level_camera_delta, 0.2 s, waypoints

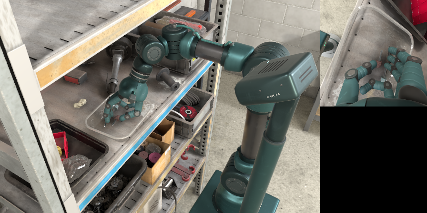R -127 671 738, -39 89 -25, -92 -38 8, 23, tips 0 -1 139, 35 43 147, 12 43 147, -12 36 147, -35 -22 97. Camera 688, 0 65 76, 100 0 0

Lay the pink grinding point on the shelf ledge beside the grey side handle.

R500504500500500499513t500487505i500500500m500500500r500500500l500500501
